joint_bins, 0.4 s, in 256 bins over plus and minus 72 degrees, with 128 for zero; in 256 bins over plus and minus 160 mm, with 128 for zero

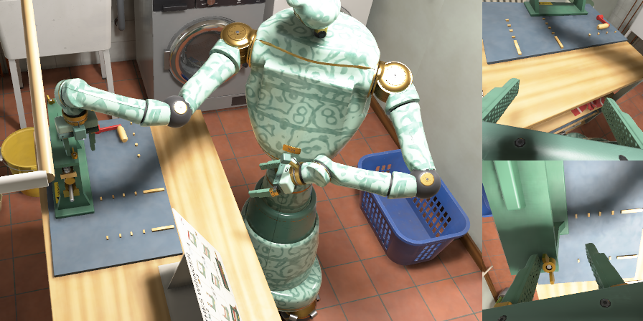R joints 76 12 61 65 -3 -143 -52, 460 -577 261, 0 0 -100, -65 76 0, 60. L joints 62 35 -90 122 73 -35 3, 314 -64 183, 0 -85 -53, -100 -1 1, 110. Torso joints 438. Base. Camera 1549 125 1532, -69 -14 -71, -29 95 9

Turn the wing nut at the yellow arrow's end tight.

126 117 130 145 126 122 126 138 128 128 128 128 128 128 128 255 128 128 128 128
